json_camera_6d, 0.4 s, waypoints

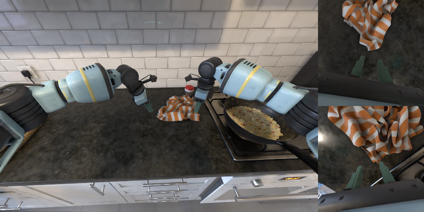R 200 5 596, -1 74 67, 48 -58 66, 44. L -45 4 596, 37 58 72, 21 71 -68, 35. Base. Head 0 42. Camera 1411, 0 -74 -67
{"right": {"position": [0.200, 0.005, 0.596], "rotation": [-0.878, -0.326, 0.350, 0.478, -0.583, 0.657], "gripper": 0.044}, "left": {"position": [-0.045, 0.004, 0.596], "rotation": [0.905, -0.403, -0.136, 0.213, 0.706, -0.675], "gripper": 0.035}, "base": [0.000, 0.000, 0.000], "head": [0.001, 0.731]}

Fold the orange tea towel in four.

{"right": {"position": [0.199, 0.003, 0.606], "rotation": [-0.864, -0.339, 0.373, 0.504, -0.574, 0.645], "gripper": 0.044}, "left": {"position": [-0.035, 0.002, 0.606], "rotation": [0.897, -0.420, -0.137, 0.224, 0.700, -0.678], "gripper": 0.035}, "base": [0.000, 0.000, 0.000], "head": [0.001, 0.731]}
